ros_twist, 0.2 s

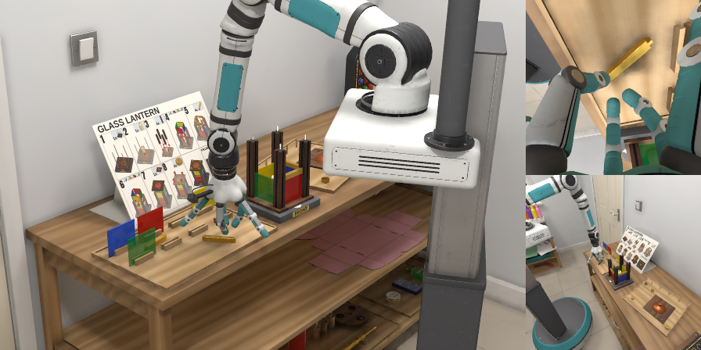R 469 -205 57, -2 -11 -99, -6 -99 11, 23, tips 0 -20 147, 110 -36 132, 11 16 146, -11 16 147, -112 -36 130. Base. Camera -44 1577 988, 21 -90 -39, -97 -24 1

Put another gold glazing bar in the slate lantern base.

twist: {linear: {x: 0.043, y: 0.003, z: -0.001}, angular: {x: 0.23, y: 0.02, z: 0.58}}
gripper: {position: 0.024}
thumb: {thumb_x: 0.000, thumb_y: 0.000, thumb_z: 0.000}
index: {index_x: 0.000, index_y: 0.000, index_z: 0.000}
middle: {middle_x: 0.000, middle_y: 0.000, middle_z: 0.000}
ring: {ring_x: 0.000, ring_y: 0.000, ring_z: 0.000}
little: {little_x: 0.000, little_y: 0.000, little_z: 0.000}
cmd_vel: {linear: {x: 0.000, y: 0.000}, angular: {z: 0.00}}
